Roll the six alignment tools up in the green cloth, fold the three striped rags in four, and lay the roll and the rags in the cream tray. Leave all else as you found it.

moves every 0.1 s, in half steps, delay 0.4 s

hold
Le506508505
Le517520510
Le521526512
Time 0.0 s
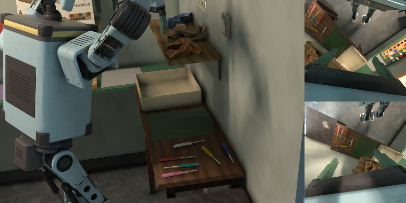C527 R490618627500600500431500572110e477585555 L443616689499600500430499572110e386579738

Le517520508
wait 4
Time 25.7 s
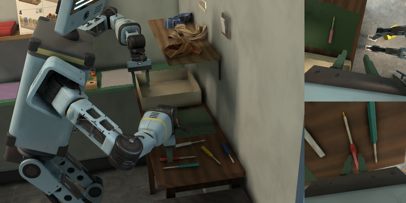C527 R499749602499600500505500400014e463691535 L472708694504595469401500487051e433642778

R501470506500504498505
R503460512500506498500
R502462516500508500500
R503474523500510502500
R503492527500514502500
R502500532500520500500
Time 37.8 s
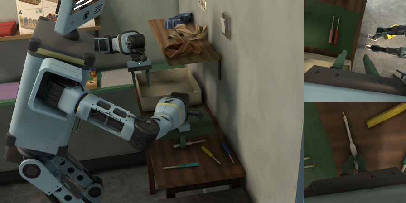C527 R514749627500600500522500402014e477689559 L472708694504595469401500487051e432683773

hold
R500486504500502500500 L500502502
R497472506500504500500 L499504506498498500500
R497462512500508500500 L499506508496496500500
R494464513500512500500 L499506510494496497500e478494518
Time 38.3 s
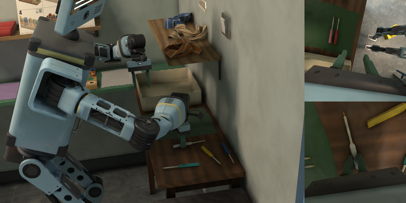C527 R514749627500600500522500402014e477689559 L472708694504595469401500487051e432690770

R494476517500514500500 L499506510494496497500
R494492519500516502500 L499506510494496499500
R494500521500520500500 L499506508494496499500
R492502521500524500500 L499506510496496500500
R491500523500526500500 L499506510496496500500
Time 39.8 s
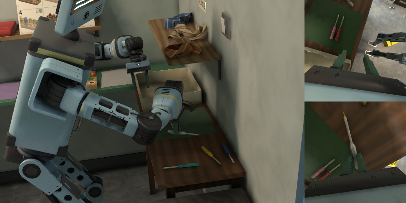C527 R508741642500600500461500408014e479691573 L471713701510590458403500476051e417688779

R490500533500536500500 L499504506496496500500
R488500535502536498500 L499504506
R488500537500536498500 L499504506496498500500
R488500539500536500500 L499502506496498500500
R487498543500536500500 L501502506
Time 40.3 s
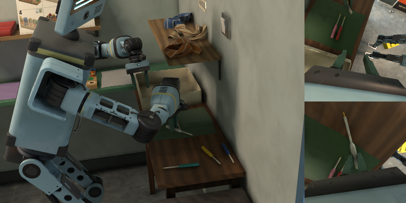C527 R505741651499600500432499426014e478694581 L471714703512589456404500473051e412687781

R485500547500534500500 L500502504498498500500
R484500551500534500500 L500504502
R484500553502532500500 L500502502498498500500
R484500555502530500500 L500502502
R485502563500528500500
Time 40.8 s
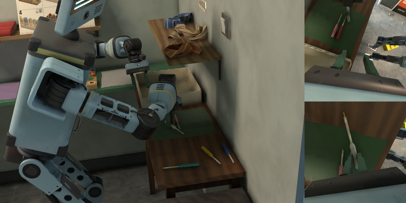C527 R502741662500600500411500454014e477696592 L471714705514587453404500472051e409686782

R482506568500524500500
R486514557500516498500
R492522537500510498500
R498526516
R500524504
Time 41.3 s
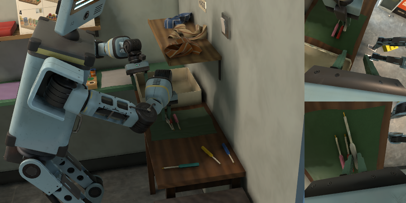C527 R498741677499600500402499481014e473696608 L471715705514587453404500470051e408686782

R500520500
R498516500
hold
hold
R502500498
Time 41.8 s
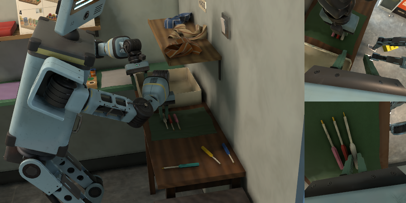C527 R496747684500600500401500487014e470697612 L471715705514587453404500470051e408686782

hold
hold
hold
R500500500500500500510
R500500500500500500506
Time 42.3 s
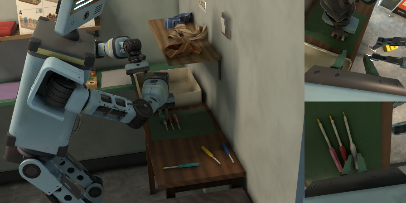C527 R496749684500600500401500487014e470697612 L471715705514587453404500470051e408686782

hold
hold
hold
hold
R500492500
R500482500
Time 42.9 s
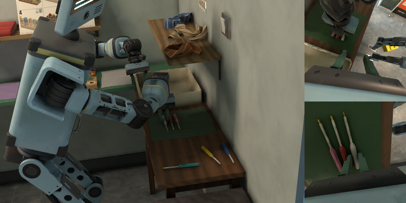C527 R496749684500600500401500487020e470697612 L471715705514587453404500470051e408686782

R500476500
R502476500500500502524
R510484501
R518494504500500500540
R528498505500500500540
R530498503500500500536
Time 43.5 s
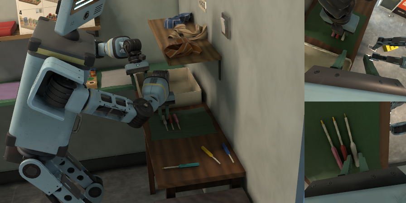C527 R496745684500600500401500487020e471696612 L471715705514587453404500470051e408686782

R522500502
R514504502
R506514501
R502524500
R500524500
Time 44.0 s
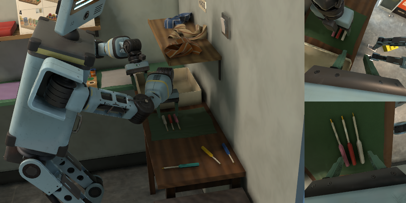C527 R502743685499600500401499487087e472692615 L471715705514587453404500470051e408686782

R500518500
R498510500
R498504500
hold
hold
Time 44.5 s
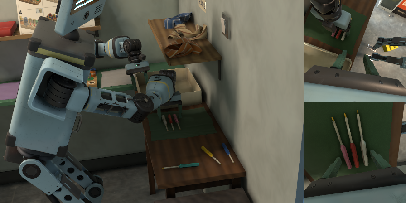C527 R504748685500600500401500487088e471693616 L471715705514587453404500470051e408686782

R500500500500500500497
hold
R500500500500500500497
R500500500500500500497
hold
R500500500500500500497
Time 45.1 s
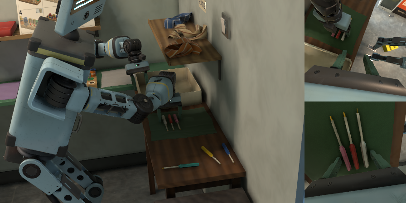C527 R503749685500600500401500487085e471694616 L471715705514587453404500470051e408686782

hold
hold
R500500500500500500497
hold
R500500500500500500497
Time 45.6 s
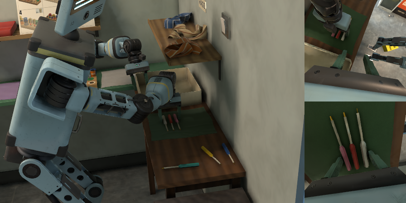C527 R503749685500600500401500487079e471694616 L471715705514587453404500470051e408686782

hold
hold
hold
R500500500500500500497
hold
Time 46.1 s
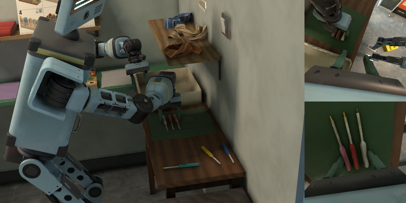C527 R503749685500600500401500487073e471694616 L471715705514587453404500470051e408686782

R500500500500500500497
hold
R500500500500500500497
hold
R500500500500500500496
hold
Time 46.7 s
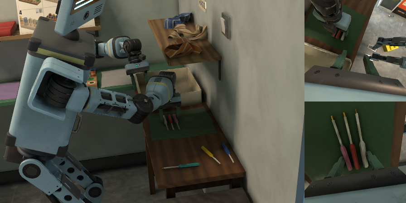C527 R503749685500600500401500487067e471694616 L471715705514587453404500470051e408686782

R500500500500500500497
hold
hold
hold
R500500500500500500497
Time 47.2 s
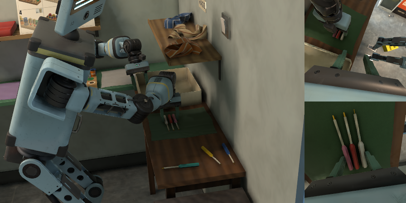C527 R503749685500600500401500487057e471694616 L471715705514587453404500470051e408686782

hold
R500500500500500500497
hold
hold
hold
R500500500500500500497
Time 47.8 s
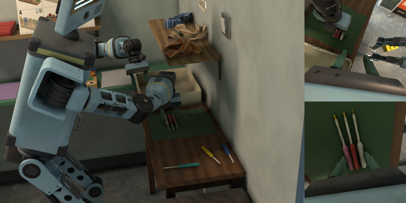C527 R503749685500600500401500487051e471694616 L471715705514587453404500470051e408686782

hold
R500500500500500500497
hold
hold
hold
R500500500500500500507
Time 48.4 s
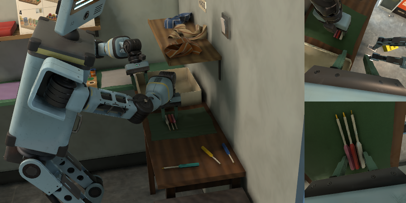C527 R503749685500600500401500487045e471694616 L471715705514587453404500470051e408686782

hold
hold
hold
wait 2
R500486500
R500470500
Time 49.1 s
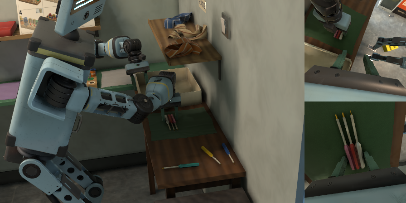C527 R503749685500600500401500487052e471694616 L471715705514587453404500470051e408686782

R502464498
R503466494
R501478488500496500500
R502492480500492500500
R503498472500488500500
R506498462500482500497
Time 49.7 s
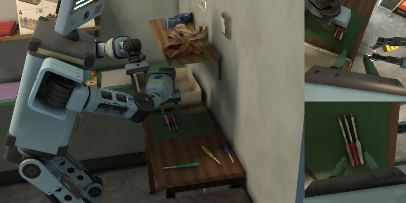C527 R503743685500600500401500487052e472692615 L471715705515587453404500470051e408686782

R507500455500478500500
R508500447500474500500
R509500439500470502500
R510498433498466502496
R510498429498464500500
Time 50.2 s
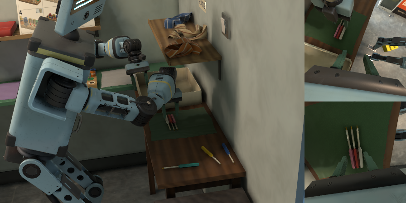C527 R505740676500600500404500474049e475693605 L471715705514587453404500470051e408686782

R510498429500464500500
R510500429500464500500
R510500429500464500497
R510500427500466502500
R513500425500466502500
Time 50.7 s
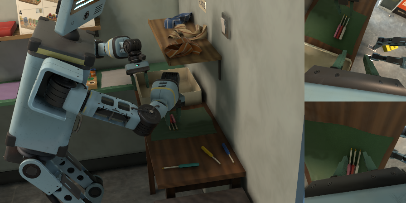C527 R507740660500600500415500448045e478694591 L471715705515587453404500470051e408686782

R513500425500464500500
R511500425498464500497
R511500423498464500500
R511500421500464500500
R511500419500464500500
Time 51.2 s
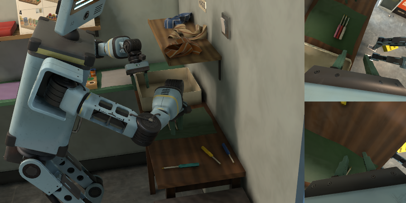C527 R510740638500600500440500420042e478692568 L471715705514587453404500470051e408686782

R511500419500464500497
R512500415498464500500
R512500413500464502500
R512502413500466502500
R512504415500468500500
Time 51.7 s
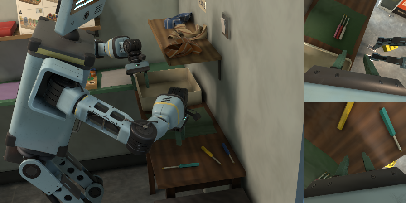C527 R512740618500600500467500406036e475689553 L471715705515587453404500470051e408686782

R511516425498472500500
R509528439498478500500
R504534464500488500500
R501532488500496500500
R500524500
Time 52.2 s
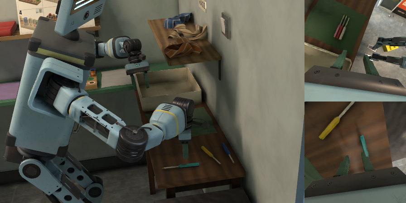C527 R516741593500600500500500400036e467684535 L471715705515587453404500470051e408686782

R500514502
R500506500
hold
hold
R500500500
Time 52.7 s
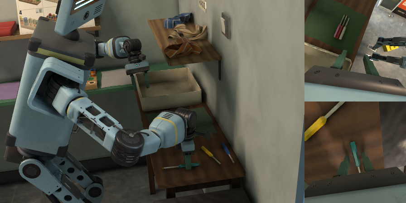C527 R516748589500600500506500400036e465685533 L471715705514587453404500470051e408686782

R500500498500500500497
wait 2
R500500500500500500497
hold
R500500500500500500497
hold
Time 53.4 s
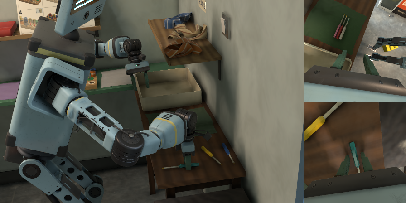C527 R516749589500600500506500400033e465685533 L471715705514587453404500470051e408686782

R500500500500500500497
hold
R500500500500500500497
hold
R502500500500500500497
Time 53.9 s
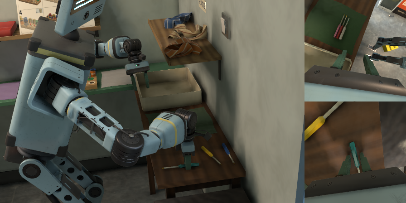C527 R516749589500600500506500400024e465685533 L471715705514587453404500470051e408686782

hold
R500500502500500500497
hold
R500500500500498500497
hold
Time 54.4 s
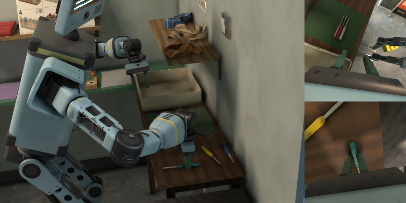C527 R516749589500600500506500400018e465685533 L471715705514587453404500470051e408686782

R500500500500500500497
hold
hold
R500500500500500500497
hold
hold
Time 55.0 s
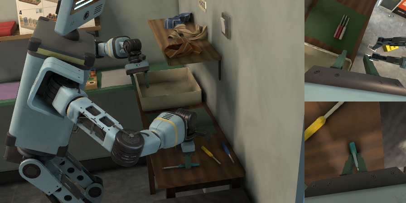C527 R516749589500600500506500400014e465685533 L471715705514587453404500470051e408686782

R500486502500498500500
R499472506500496500500
R499460510500492500500
R498458516500488500500
R497470524500484500500
R497488530500482500500
R494496534500478500500
R496496538500476500500
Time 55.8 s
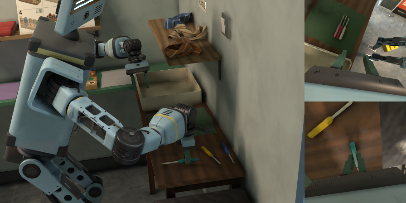C527 R516741591500600500512500401014e466683533 L471715705514587453404500470051e408686782

R495498544500472500500
R495498548500470500500
R494496552500466500500
R494498556500464500500
R493498558500464500500
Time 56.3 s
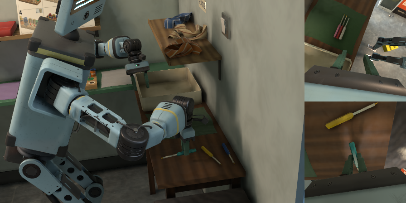C527 R515739600500600500533500406014e470683539 L471715705514587453404500470051e408686782

R493498558500464500500
R493498558500464500500
R493498560500464500500
R493498562500464500500
R493498564500464500500
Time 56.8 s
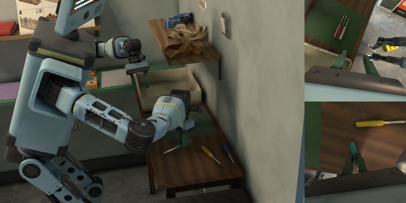C527 R513738615500600500562500422014e476684549 L471715705514587453404500470051e408686782

R491500565502464500500
R493498566502464500500
R492498568500464500500
R492498574500464500500
R489500577500464500500
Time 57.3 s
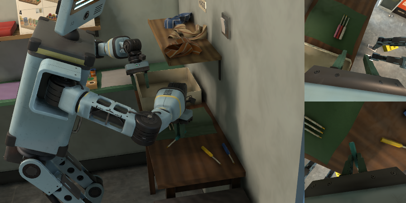C527 R511738631500600500583500445014e480684560 L471715705514587453404500470051e408686782

R489500579500464500500
R491498579500466500500
R491498581500468500500
R489500583500470498500
R488500585500474498500
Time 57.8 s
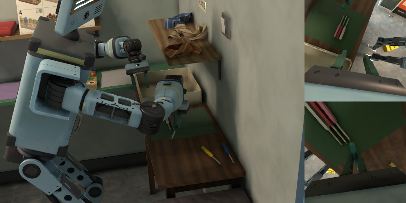C527 R509738652500600500598500479014e484683580 L471715705514587453404500470051e408686782

R488502589500478500500
R488508587500480500500
R491514565500486500500
R496518538502492498500
R498522516
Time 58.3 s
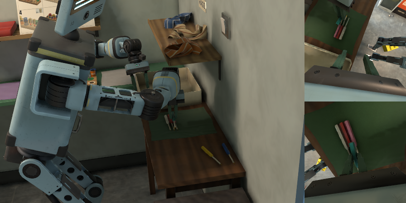C527 R506738675500600500600500506014e482680603 L471715705514587453404500470051e408686782

R500522504500500500500
R500518500
R500512500 L500500502
R500506500
hold
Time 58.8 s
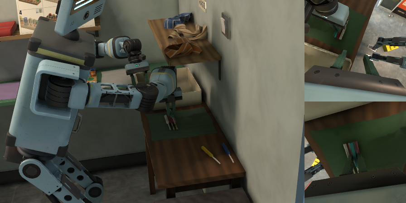C527 R505743685500600500599500513014e478680614 L471715705514587453404500470051e408686782

hold
R502502500
R502506500
hold
R500500500500500500508
hold
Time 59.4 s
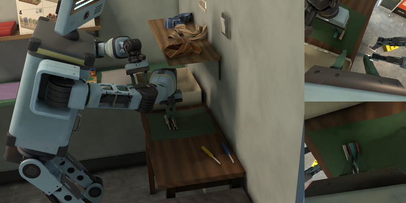C527 R505745685500600500599500513014e477681615 L471715705514587453404500470051e408686782

R500500500
hold
hold
hold
R500492500
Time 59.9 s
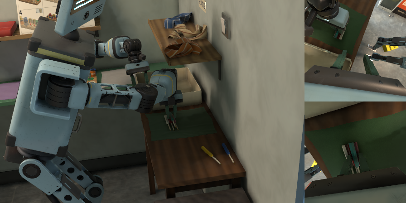C527 R505746685500600500599500513022e477682615 L471715705514587453404500470051e408686782

R500482498
R500476496
R501476492
R506484485500498500500
R511496475500498500503
R517500458500498500500
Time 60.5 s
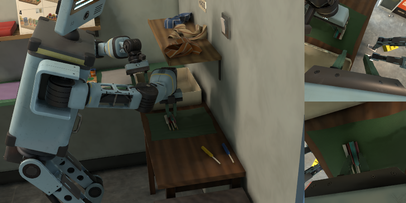C527 R505743685500600500599500513022e478681614 L471715705514587453404500470051e408686782

R523500440500496500503
R533500425500494500500
R536502415500494500503
R538502410500492500500
R541500408500492502500
